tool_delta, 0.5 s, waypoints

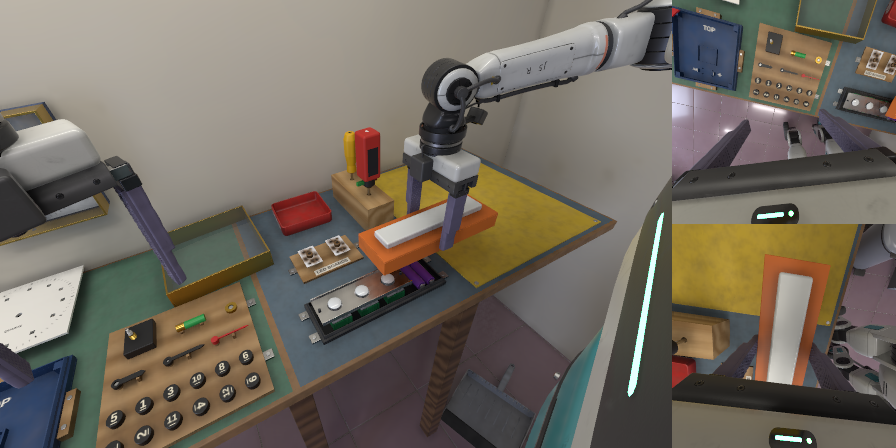R 146 386 456, -1 100 0, 44 0 -90, 87. L -243 231 177, 0 100 0, 67 0 75, 128. Base. Camera 474, -5 62 78, 100 9 0

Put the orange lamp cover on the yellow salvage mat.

R638449498500501500485 L500500500500500500500
